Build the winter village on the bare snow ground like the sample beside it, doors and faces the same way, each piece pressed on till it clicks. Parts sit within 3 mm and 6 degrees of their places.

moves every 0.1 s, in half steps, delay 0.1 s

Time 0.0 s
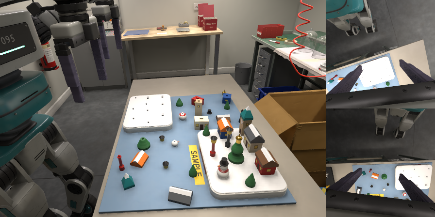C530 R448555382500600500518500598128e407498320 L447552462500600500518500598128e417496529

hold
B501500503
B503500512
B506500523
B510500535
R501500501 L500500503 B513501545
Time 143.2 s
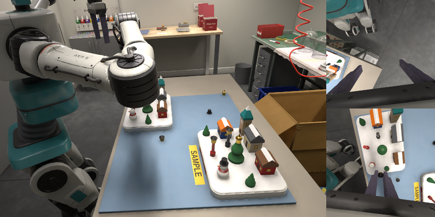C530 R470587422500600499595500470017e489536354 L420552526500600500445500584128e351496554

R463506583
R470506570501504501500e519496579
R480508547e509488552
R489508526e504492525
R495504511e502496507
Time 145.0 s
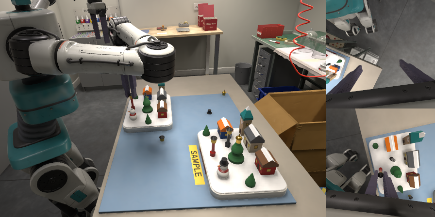C530 R462592441500600500594500466017e494536374 L420552526500600500445500584128e351497554

R500512500
R500516500
R500520500
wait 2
R500510500
R500502500500500500510
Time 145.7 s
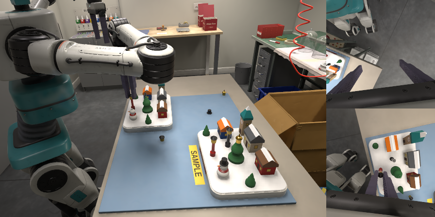C530 R462593441500600500594500466017e494536374 L419552526500600500445500584128e351497554

R500500500
hold
hold
R500496500500500500504
R500476500
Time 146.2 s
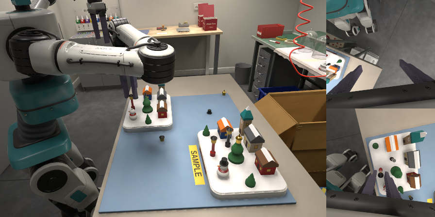C530 R462593441500600500594500466031e494536374 L420552526500600500445500584128e351497554

R504456493
R524460462
R546476431
R555488415
R558496412
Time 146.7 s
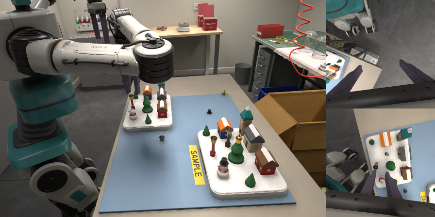C530 R469584431500600500594500466031e491532358 L420552526500600500445500584128e351497554

R557500413
R557502413
R557512413
R555526418
R547546429
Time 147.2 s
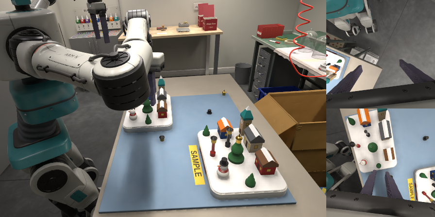C530 R484586407500600501594500466031e475531331 L420552526500600500445500584128e351497554

R538562442
R524566462
R514560480
R505546491
R503532497
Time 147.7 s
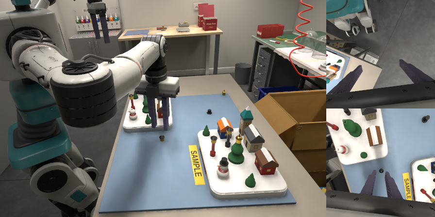C530 R492602395500600500594500466031e468531324 L420552526500600500445500584128e351497554

R500516500
R500504500
hold
hold
R501516501
R501532501
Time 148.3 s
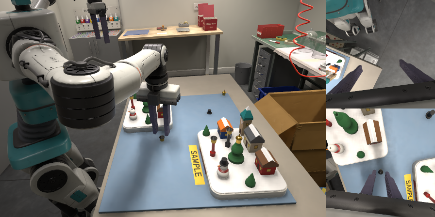C530 R492605395500600500594500466031e468531324 L420552526500600500445500584128e351496554

R500532500
R500524500
R500514500
hold
hold
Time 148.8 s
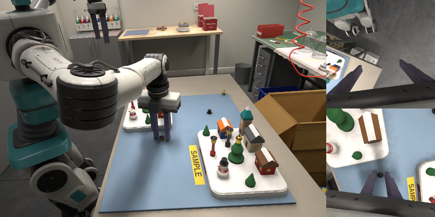C530 R492612395500600500594500466031e469532325 L420552526500600500445500584128e351497554

R500500500500500500469
hold
hold
hold
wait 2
R500496500
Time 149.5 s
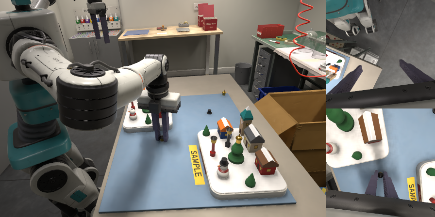C530 R492612395500600500594500466017e469532325 L420552526500600500445500584128e351497554

R500474500
R500450503
R496424513
R491408527
R485412549499500501500e542498540
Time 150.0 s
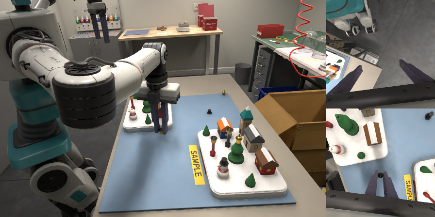C530 R492599397501600500594499466017e470531326 L420552526500600500445500584128e351497554

R480426569e558500560
R474448586e566502579
R470470596e567504596
R469486603e560502600
R469496603
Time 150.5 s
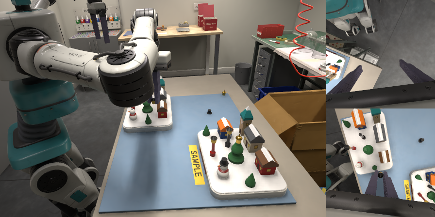C530 R486584416500600499594500466017e484531343 L420552526500600500445500584128e351497554

R469504603
R469510600
R473512590
R478516573
R484520546
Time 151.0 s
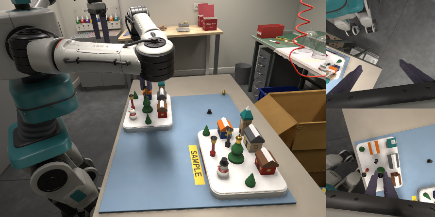C530 R478585443500600499594500466017e494533372 L420552527500600500445500584128e351496554

R492520523
R497514509
R499506504
hold
hold
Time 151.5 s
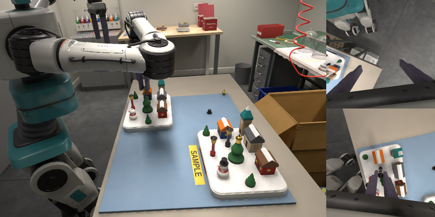C530 R475589450500600500594500466017e495535379 L420552526500600500445500584128e351496554

hold
R501504499
R500510500
R500512500
R500512500
R500512500
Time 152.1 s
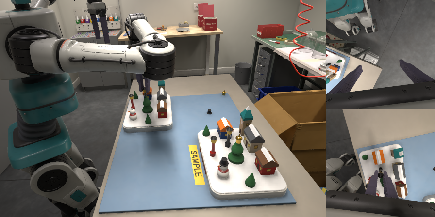C530 R475591450500600500594500466017e494536379 L420552526500600500445500584128e351496554

R500512500
R500510500
R500512500
R500516500
R500518500
